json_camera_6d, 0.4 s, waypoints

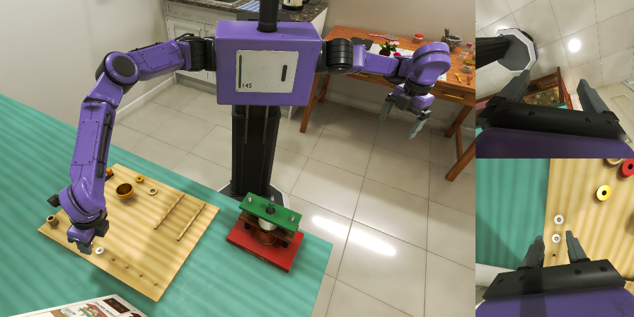R -400 227 740, -29 66 69, 16 -68 72, 43. L 500 -104 849, -2 72 69, 50 61 -62, 94. Base. Camera 1553, 2 -72 -69
{"right": {"position": [-0.400, 0.227, 0.740], "rotation": [-0.944, -0.317, -0.092, 0.158, -0.679, 0.717], "gripper": 0.043}, "left": {"position": [0.500, -0.104, 0.849], "rotation": [0.867, -0.329, 0.373, 0.497, 0.607, -0.620], "gripper": 0.094}, "base": [0.000, 0.000, 0.000]}

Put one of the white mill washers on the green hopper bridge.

{"right": {"position": [-0.401, 0.255, 0.767], "rotation": [-0.944, -0.317, -0.093, 0.158, -0.679, 0.717], "gripper": 0.043}, "left": {"position": [0.500, -0.104, 0.849], "rotation": [0.867, -0.329, 0.373, 0.497, 0.607, -0.620], "gripper": 0.094}, "base": [0.000, 0.000, 0.000]}
